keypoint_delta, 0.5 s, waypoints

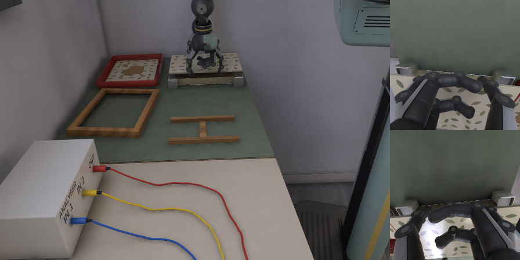R 23 427 1340, 2 100 -9, 100 -2 -1, 90, tips 0 -55 145, 23 -22 97, 0 52 146, -23 -22 97. L 24 427 1126, 3 100 7, -100 3 -2, 90, tips 0 54 145, 23 22 98, 0 -53 147, -23 22 98. Base. Camera 497, -2 52 85, 100 4 0

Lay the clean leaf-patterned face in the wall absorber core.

R498515491496499494505499497t500501500i500500500m500501500r500500500 L501510507495500503504499505i500500500r500500500 B500500500
